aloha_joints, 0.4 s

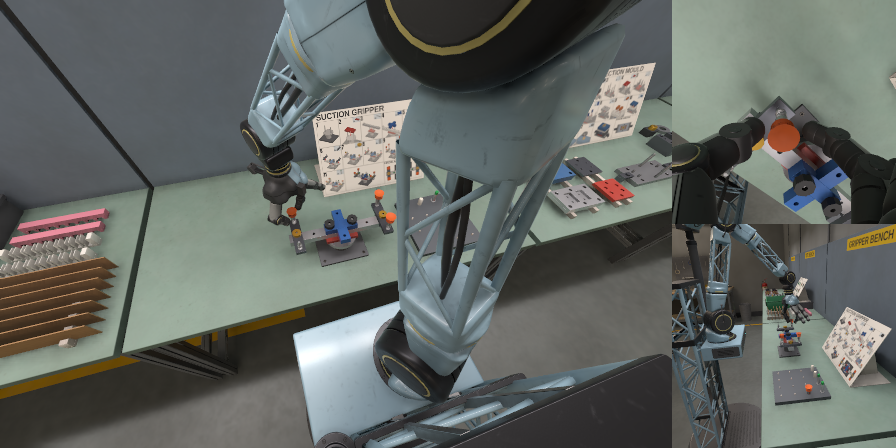R joints -32 7 -10 128 -4 42 72, 499 167 168, 6 -4 -100, 68 -73 8, 37, tips 0 -31 175, 30 115 165, 0 29 178, -30 118 163. Torso joints 463. Base. Head -17 54. Camera 10 182 755, 56 -17 -81, -29 -96 0
[-0.560, 0.127, -0.168, 2.243, -0.066, 0.734, 1.262, 0.24, 0.000, -0.031, 0.175, 0.030, 0.115, 0.165, 0.000, 0.029, 0.178, -0.030, 0.118, 0.163, 0.463, 0.000, 0.000, 0.000, -0.296, 0.941]

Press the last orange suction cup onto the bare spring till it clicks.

[-0.532, 0.041, -0.186, 2.219, -0.074, 0.839, 1.215, 0.25, 0.000, -0.032, 0.176, 0.030, 0.124, 0.158, 0.000, 0.029, 0.178, -0.030, 0.124, 0.158, 0.463, 0.000, 0.000, 0.000, -0.295, 0.941]
